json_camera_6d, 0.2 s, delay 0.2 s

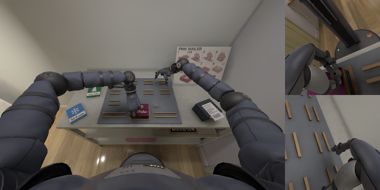R 150 -114 756, -1 61 79, -70 -57 42, 96, tips 15 -9 124, 24 102 126, 6 102 125, -10 40 66, -21 39 59. L -67 109 604, 1 61 79, -21 -77 60, 18, tips 15 -29 125, 24 -63 125, 6 -62 125, -10 -42 56, -22 -41 51. Base. Head 0 52. Camera 616, 0 -61 -79
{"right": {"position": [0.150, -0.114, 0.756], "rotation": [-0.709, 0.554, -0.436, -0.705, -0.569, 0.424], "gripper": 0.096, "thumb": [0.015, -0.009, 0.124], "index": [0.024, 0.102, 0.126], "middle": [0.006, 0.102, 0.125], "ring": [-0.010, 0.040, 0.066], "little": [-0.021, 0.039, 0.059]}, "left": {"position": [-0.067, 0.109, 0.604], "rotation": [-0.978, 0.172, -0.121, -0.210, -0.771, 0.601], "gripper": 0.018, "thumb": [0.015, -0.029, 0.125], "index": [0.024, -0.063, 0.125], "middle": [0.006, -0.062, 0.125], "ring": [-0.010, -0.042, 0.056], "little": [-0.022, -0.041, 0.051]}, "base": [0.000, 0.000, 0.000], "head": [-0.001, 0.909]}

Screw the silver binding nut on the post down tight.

{"right": {"position": [0.151, -0.114, 0.755], "rotation": [-0.711, 0.553, -0.435, -0.703, -0.569, 0.425], "gripper": 0.096, "thumb": [0.016, -0.009, 0.124], "index": [0.024, 0.102, 0.126], "middle": [0.006, 0.102, 0.125], "ring": [-0.010, 0.040, 0.066], "little": [-0.021, 0.039, 0.059]}, "left": {"position": [-0.065, 0.109, 0.603], "rotation": [-0.793, -0.483, 0.372, 0.610, -0.627, 0.485], "gripper": 0.003, "thumb": [0.015, -0.039, 0.122], "index": [0.023, -0.057, 0.124], "middle": [0.006, -0.059, 0.123], "ring": [-0.011, -0.043, 0.056], "little": [-0.021, -0.041, 0.051]}, "base": [0.000, 0.000, 0.000], "head": [-0.001, 0.907]}
